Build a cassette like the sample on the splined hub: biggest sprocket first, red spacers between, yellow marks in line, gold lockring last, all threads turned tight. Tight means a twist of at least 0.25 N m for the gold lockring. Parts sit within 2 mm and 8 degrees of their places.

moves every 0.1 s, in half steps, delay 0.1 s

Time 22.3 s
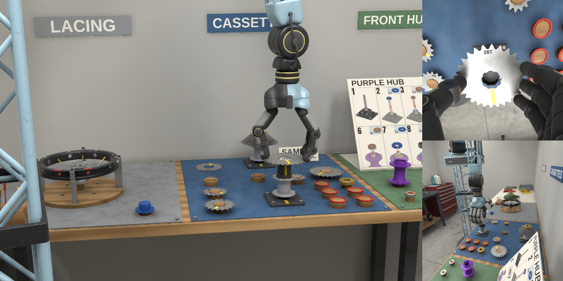C513 R543585583500600500600500496084t500446676i530550678m500554678r470548678e519403571

R498508500500504498500
R498510500
R498508500
R500504498
R502502498
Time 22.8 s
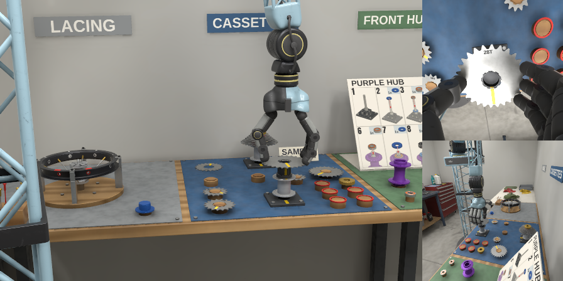C513 R543587583501600500600499494084t500446676i530550678m500554678r470548678e519405571

R500504498
R498504500
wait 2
R498502500
R498500500
hold
R498500500500502500500
hold
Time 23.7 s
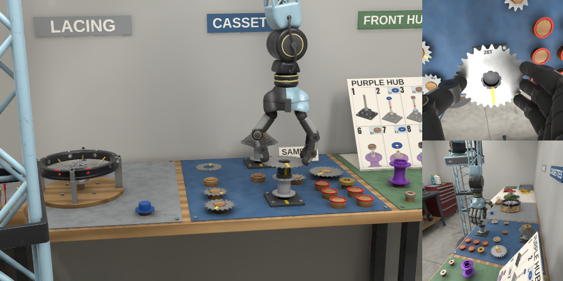C513 R543587583501600500600499494084t500447676i530550678m500554678r470548678e519405571

hold
hold
R500500500
R500502500
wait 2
R500500500
